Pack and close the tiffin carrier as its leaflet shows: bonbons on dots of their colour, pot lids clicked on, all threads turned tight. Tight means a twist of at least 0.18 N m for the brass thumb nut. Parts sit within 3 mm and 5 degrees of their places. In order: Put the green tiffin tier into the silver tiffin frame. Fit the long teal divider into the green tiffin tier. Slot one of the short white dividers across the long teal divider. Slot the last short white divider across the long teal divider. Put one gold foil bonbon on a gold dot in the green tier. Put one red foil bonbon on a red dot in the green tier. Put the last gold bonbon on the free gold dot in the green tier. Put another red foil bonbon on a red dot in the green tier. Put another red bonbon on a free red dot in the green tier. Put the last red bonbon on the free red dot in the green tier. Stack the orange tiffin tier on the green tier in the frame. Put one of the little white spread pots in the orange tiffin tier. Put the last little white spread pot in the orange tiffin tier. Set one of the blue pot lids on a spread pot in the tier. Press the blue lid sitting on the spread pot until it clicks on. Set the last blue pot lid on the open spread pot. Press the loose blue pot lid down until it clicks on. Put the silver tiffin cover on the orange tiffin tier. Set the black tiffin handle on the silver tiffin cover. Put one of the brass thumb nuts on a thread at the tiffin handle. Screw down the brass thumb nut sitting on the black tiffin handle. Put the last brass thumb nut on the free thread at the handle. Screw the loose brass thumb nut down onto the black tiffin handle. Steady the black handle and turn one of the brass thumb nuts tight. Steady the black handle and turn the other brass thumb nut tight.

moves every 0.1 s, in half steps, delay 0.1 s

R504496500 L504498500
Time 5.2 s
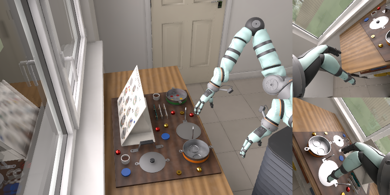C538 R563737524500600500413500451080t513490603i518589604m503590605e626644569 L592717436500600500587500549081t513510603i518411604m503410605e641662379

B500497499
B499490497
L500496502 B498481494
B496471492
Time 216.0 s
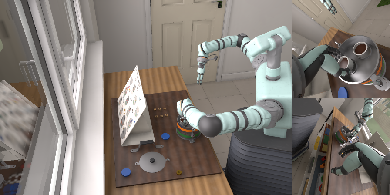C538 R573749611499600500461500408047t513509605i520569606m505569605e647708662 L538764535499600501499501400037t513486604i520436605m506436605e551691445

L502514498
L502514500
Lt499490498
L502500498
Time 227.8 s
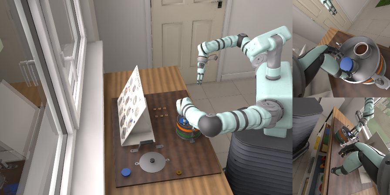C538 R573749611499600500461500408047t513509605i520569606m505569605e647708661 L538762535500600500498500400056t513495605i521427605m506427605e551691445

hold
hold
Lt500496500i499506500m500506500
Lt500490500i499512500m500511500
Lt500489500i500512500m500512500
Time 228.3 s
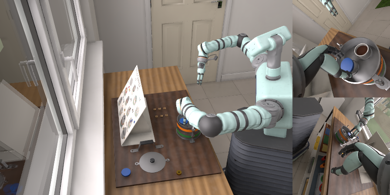C538 R573749611499600500461500408047t513509605i520569606m505569605e647708661 L538761535500600500498501400052t513494605i520430605m506429605e551691445

Lt500490500i500512500m500512500
Lt500490500i500505500m500505500
Lt500496500i500505500m500505500
Lt500496500m500503500
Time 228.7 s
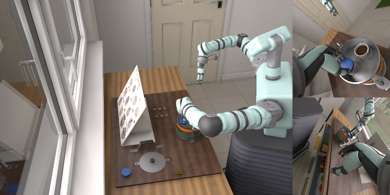C538 R573749611499600500461500408047t513509605i520569606m505569605e647708661 L538761535500600500498501400027t513481605i520442605m506441605e551691445

Lt500498499
Lt500493498i500504499m499504499
Lt500498500i500501500m499501500
L502500498t500495499i500502499m500502499
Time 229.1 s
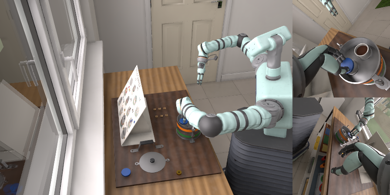C538 R573749611499600500461500408047t513509605i520569606m505569605e647708661 L538761535500600500498500400021t513478604i520445605m506444605e551691445

L502504498t500501500i500498500m500499500
L502508498t500501500
L502508500i500498501
L502512500t500502501
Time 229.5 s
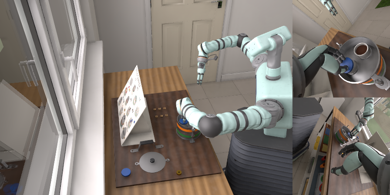C538 R573749611499600500461500408047t513509605i520569606m505569605e647708661 L538762535500600501498501400017t513475604i520446605m505446605e551691445

L500516498t500502501m500498501
L500520498t500503501i500498501
L500524498i500497501
L500528498t500503502
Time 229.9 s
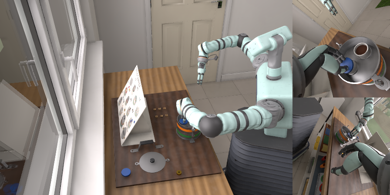C538 R574749611499600500461500408047t513509605i520569606m505569605e647708661 L538762535500600501498501400017t513476604i520446605m505445605e551692446

hold
Lt500503502i501495501
L500528496500500500500m501498501
Li501495501
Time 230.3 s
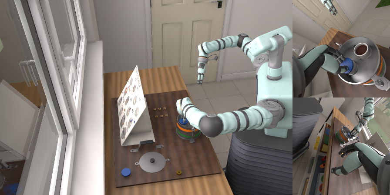C538 R574749611499600500461500408047t513509605i520569606m505569605e647708661 L538762535500600500498500400017t512476604i520446605m505445605e551692446

Lt500505501i501495501
L500522496
L500510496i501494501
L500494496
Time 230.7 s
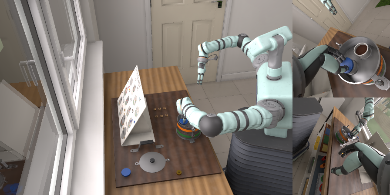C538 R573750611499600500461500408047t513509605i520569606m505569605e647708661 L538762535500600500498500400018t513475604i520445605m506445605e551692446

L502476498t500506501
L493458488502494500500t500509500i500493500m500493500e511476487
L478454472502486500500t500510500i499492500m499489500
L459460457500478500500t500513499i499488499m499485499
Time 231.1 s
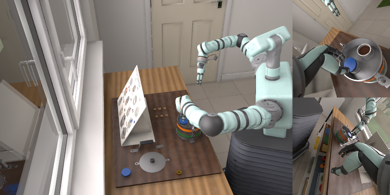C538 R573749611499600500461500408047t513509605i520569606m505569605e647708662 L535756532500600500503500400034t513484605i521437606m506438606e553688442

L438470442500470500500t500512500i499488500m499487500
L427482433500466500500
L423490430500464502500t500505500i500496500m500496500
L425496429500464502500e514500479
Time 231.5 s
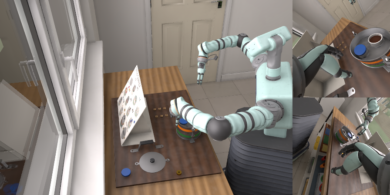C538 R573749611499600500461500408047t513509605i520569606m505569605e647708662 L519751519500600501528501404058t513496605i520425606m505426606e558687435

L425502429500464500500e509500487
L425506431498464500500
L427510431498464502500
L427516431500466502500
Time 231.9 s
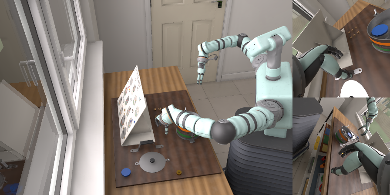C538 R573749611499600500461500408047t513509605i520569606m505569605e647708662 L504753506500600501550500413059t513497605i520425605m505425605e560687432

L427520431500466500500
L425520433498464500500
L427524435498464502500e483512517
L429528435500464502500
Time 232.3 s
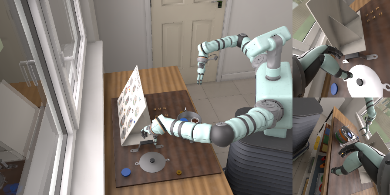C538 R573749611499600500461500408047t513509605i520569606m505569605e647708662 L487757491501600501571500429059t513497605i520425605m505425605e559690432

L429530435498464502500
L429534435498464502500
L429536437500464502500
L431540439500466502500
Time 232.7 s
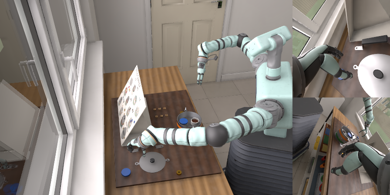C538 R573749611499600500461500408047t513509605i520569606m505569605e647707661 L471765477500600501587500451059t513497605i520425605m505425605e555695436

L436542443498466502500
L449542456498472502500
L470540474498484502500
L489530491498492502500
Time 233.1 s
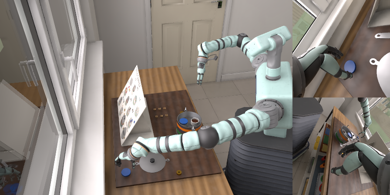C538 R573749611499600500461500408047t513509605i520569606m505569605e647707661 L458774465500600501596500471059t513497605i520425605m505425605e550707445

L500512498
hold
hold
hold
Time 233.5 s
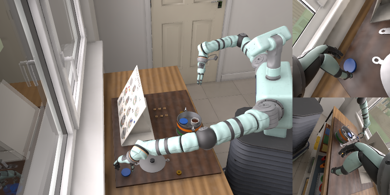C538 R573749611499600500461500408047t513509605i520569606m505569605e647707661 L457777465500600500596500473059t513497605i520425605m505425605e549710447

hold
hold
L504496504
hold
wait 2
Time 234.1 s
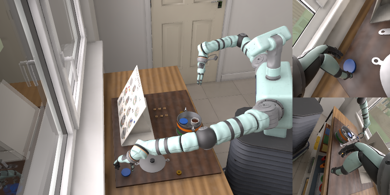C538 R573749611499600500461500408047t513509605i520569606m505569605e647707661 L457777465499600500596501473059t513497605i520425605m505425605e549710447

L504510500
L504522500
L504526500500500498500
L506526500
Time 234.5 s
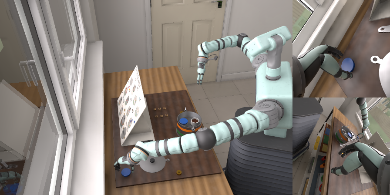C538 R573749611499600500461500408047t513509605i520569606m505569605e647707661 L457780465500600500596500473059t513497605i520425605m505425605e549712448

L504514500
hold
hold
Lt500498500i500502500m500503500
Lt500496500i500504500m500505500
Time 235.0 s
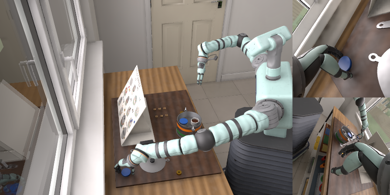C538 R573749611499600500461500408047t513509605i520569606m505569605e647707661 L457784465501600500596499473059t513497605i520425605m505425605e548715449

Li500504500
L504496500t500496500i500504500m500505500
Lt500497500i500505500m500505500
Lt500496500i500505500m500505500
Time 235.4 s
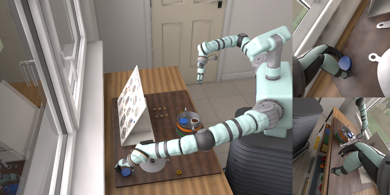C538 R573749611499600500461500408047t513509605i520569606m505569605e647707661 L457784465501600500596499473050t513493605i520430605m505431605e548715449

Li500505500m500505500
Lt500496500i500505500m500505500
Lt500501500i500505500m501500500
Lt500497500i500501500m500501500
Lt500491499i500502499m500503499
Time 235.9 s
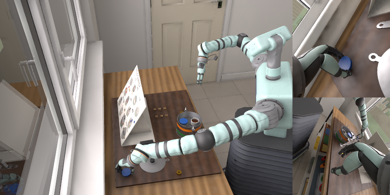C538 R573749611499600500461500408047t513509605i520569606m505569605e647707661 L457784465501600500596499473044t513492605i520435606m505435606e548715449

Lt500490499
L506492502t500490499i500504500m500505499
L508478505500502502500m500506499e500480496
L517460511500506502500i499505500e503462482
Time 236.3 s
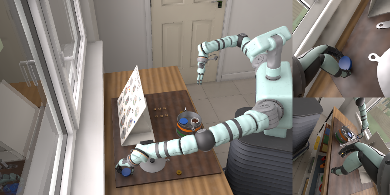C538 R573749611499600500461500408047t513509605i520569606m505569605e647707661 L458783465501600500596499473043t513490605i520434605m505435606e548715449

L538448525500514500500t501492499e512442467
L559446542500520500500
L574448553502522500500
L581456558502524498500
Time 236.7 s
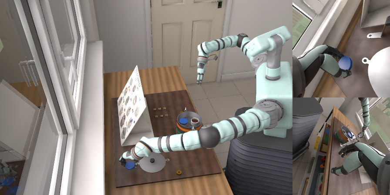C538 R573749611499600500461500408047t513509605i520569606m505569605e647707661 L464774471499600500593501464042t513490604i520435606m505436606e551702442

L583464562500526498500
L585470562500526498500
L585476562500526498500e519464489
L585478564500526498500
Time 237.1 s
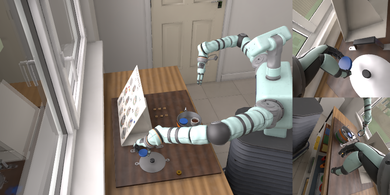C538 R573749611499600500461500408047t513509605i520569606m505569605e647708661 L482767483499600500585500448042t513490604i520435606m505436606e557691434

L585482564500524498500
L585486564502524500500
L585490564502526500500
L583492562500524498500
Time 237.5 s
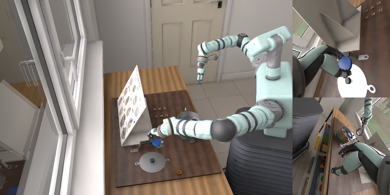C538 R573749611499600500461500408047t513509605i520569606m505569605e647708661 L500763497499600500574501433042t513490604i520435606m505436606e561685432

L568494551500520498500
L551498536500514498500
L528498520500508500500
L511498507
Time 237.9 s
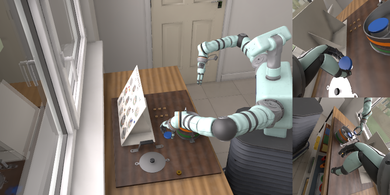C538 R573749611499600500461500408047t513509605i520569606m505569605e647708661 L514763507500600500564500423042t513490604i520435606m505436606e561684433

L504498500
L502498498502500498500t499491499
hold
hold
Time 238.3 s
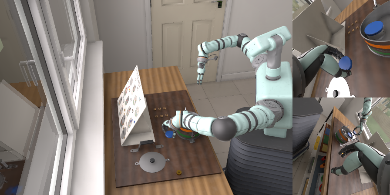C538 R573749611499600500461500408047t513509605i520569606m505569605e647708661 L515763508500600500563500422042t513490604i520435606m505436606e561684433

hold
hold
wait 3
R502490498 L502490498500500502500
R504474498e498496496 L504474500e503504490
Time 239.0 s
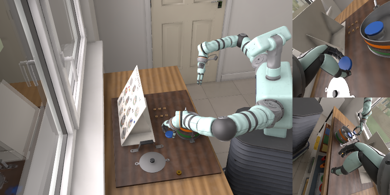C538 R573749611499600500461500408047t513509605i520569606m505569605e647708661 L515763508500600500563500422042t512490604i520435606m505436606e561684433

R504458500e500486494 L504458500e507504483
R504450500e499476492 L504448496e509500485
R504452498e497478492 L504452498e507502489
R500460498e495478492 L500462498e504502494
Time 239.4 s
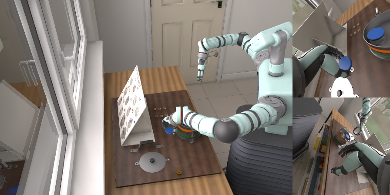C538 R574740611499600500461500408047t513509605i520569606m505569605e648702660 L516753508500600500563501422042t512490604i520435606m505436606e563683428

R498478500e495486492 L498480500e502512496
Re496500494 Lt501491499e500524496
R500498500 L500500500500500500500
hold
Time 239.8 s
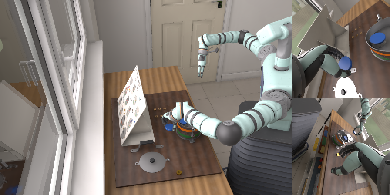C538 R573736611499600500461500408047t513509605i520569606m505569605e647701659 L515750508500600500563500422042t512490604i520435606m505436606e564686427

R502496500
hold
L508490501500502500500
L521474510500506500500
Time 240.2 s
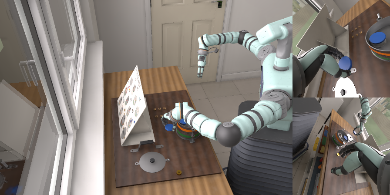C538 R573737611499600500461500408047t513509605i520569606m505569605e647701659 L515750508500600500563500422042t513490604i520435606m505436606e564686427

L536462525500512500500
L559460544500518500500
L579466558500522500500
L587484566500524500500
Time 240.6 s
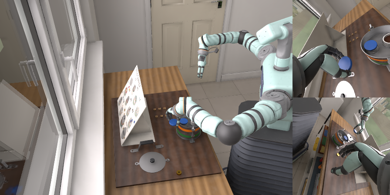C538 R573737611499600500461500408047t513509605i520569606m505569605e647701659 L525743515500600500554500416042t513490604i520435606m505436606e563683429

L589506566500524500500
L585524564500524500500
L581540558500524498500
L572556553500524498500
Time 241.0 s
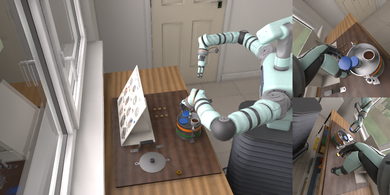C538 R573737611499600500461500408047t513509605i520569606m505569605e647701659 L542745528499600500540500408042t513490604i520435606m505436606e559685435

L559564542502520500500
L536558523502512500500
L517546507500506500500
L506524500500502500500
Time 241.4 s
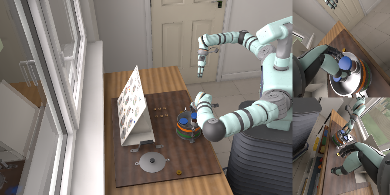C538 R573737611499600500461500408047t513509605i520569606m505569605e647701659 L554758537500600500527500404042t513490604i520435606m505436606e554696443

hold
hold
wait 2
L500496498
L500496496
